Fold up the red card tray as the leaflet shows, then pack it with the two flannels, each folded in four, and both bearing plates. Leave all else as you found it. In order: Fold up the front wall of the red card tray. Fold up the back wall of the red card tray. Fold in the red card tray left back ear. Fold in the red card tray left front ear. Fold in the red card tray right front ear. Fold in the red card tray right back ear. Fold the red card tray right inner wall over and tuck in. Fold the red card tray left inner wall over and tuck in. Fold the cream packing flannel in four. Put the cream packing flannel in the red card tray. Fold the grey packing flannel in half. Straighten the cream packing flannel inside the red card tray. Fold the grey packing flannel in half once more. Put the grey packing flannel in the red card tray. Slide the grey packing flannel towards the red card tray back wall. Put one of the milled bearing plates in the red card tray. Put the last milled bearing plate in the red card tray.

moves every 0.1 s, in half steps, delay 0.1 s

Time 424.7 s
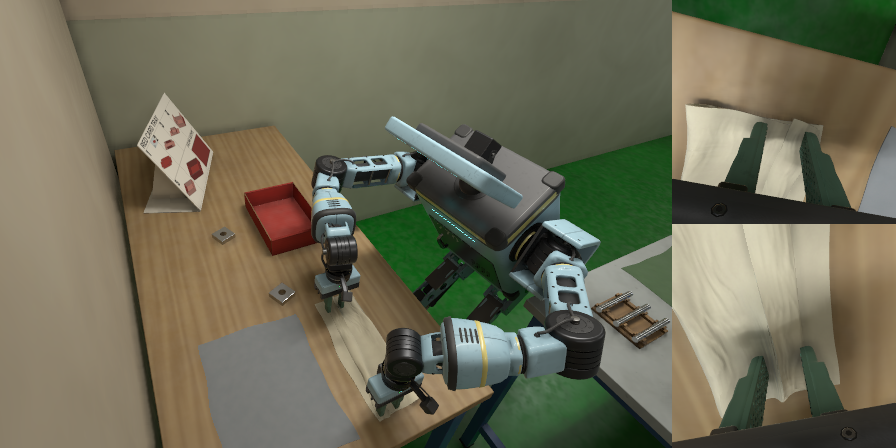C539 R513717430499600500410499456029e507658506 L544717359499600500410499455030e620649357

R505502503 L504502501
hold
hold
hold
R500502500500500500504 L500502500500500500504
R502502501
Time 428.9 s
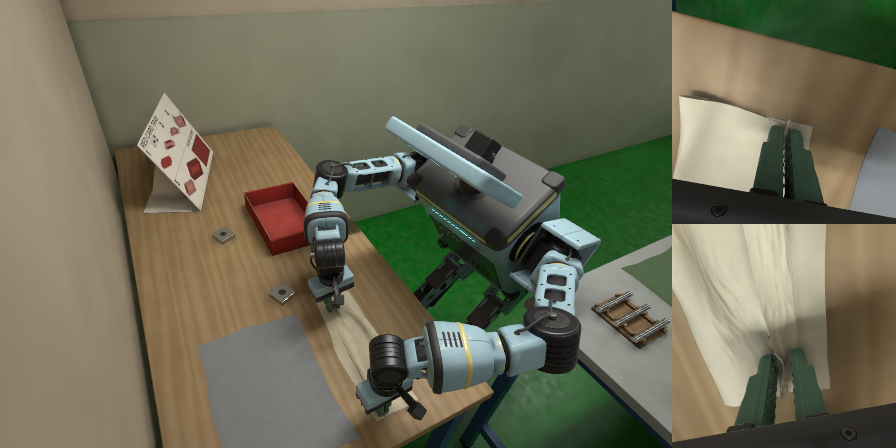C539 R512717429510599505411511456014e508660503 L540716358508600503411509455004e612651361

hold
L502502501
R503502502 L506502502
R508502503499500502500 L511502505499500502500
R509502504498500503500 L514502507498500503500
R512500508498500503500 L518500509
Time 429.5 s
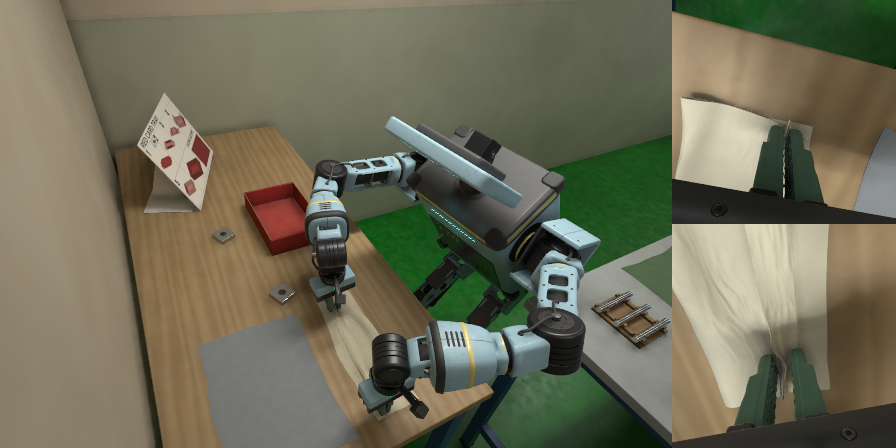C539 R513717430509600504411510456014e508660503 L541716358507600503411508455004e614650360

R513500509498500503500 L519500510499500502500
R514502507498500503500 L519500510498500503500
R514502507499500504500 L522500510499500504500
R516502508499500504500 L522502510499500504500
R516502508498500503500 L519500510498500503500
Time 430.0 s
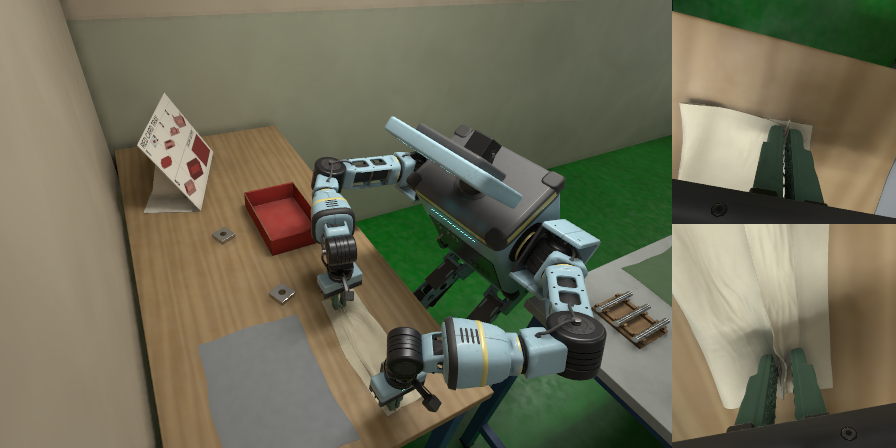C539 R517717432504600502410505456014e507659506 L548716361503600501411503455004e622649357

R514502507498500503500 L519500510498500503500
R513502506498500503500 L519502510
R513502506 L519502508499500502500
R511502505499500502500 L514500507499500502500
R507502504499500502500 L511502505
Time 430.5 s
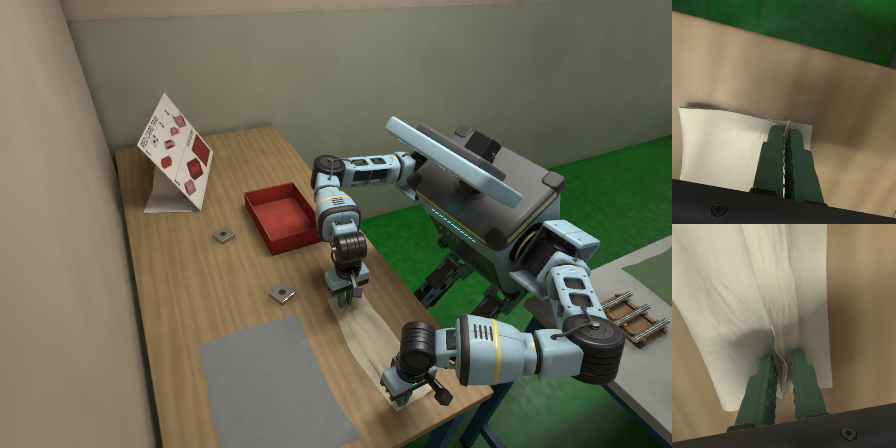C539 R521717433502600501410502456014e506659508 L552716364501600500411501455004e627648355

R503502502
L500500500500500500500
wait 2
L500494500501500498506
L497490501501502498512
L496490499501502498500
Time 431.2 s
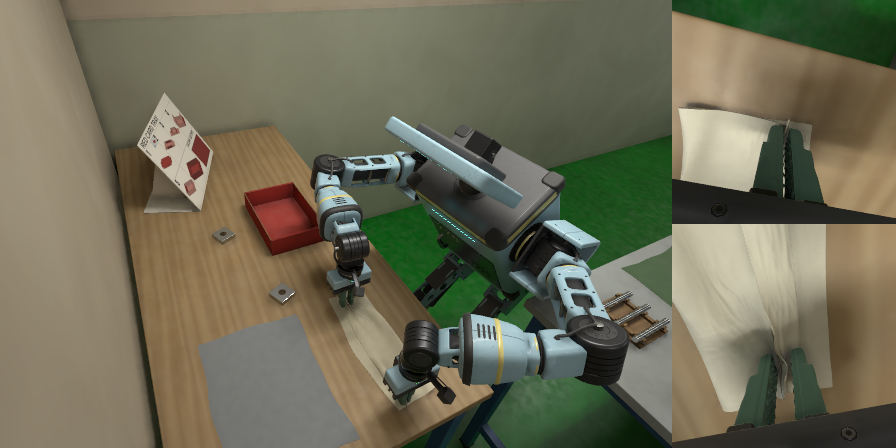C539 R521717434501600500410501456014e506658508 L553716364501600500411501455008e629648355

L494492501502500497505
L494496501502500497500
L496502499502500497500
L498506499502500497500
L500508500
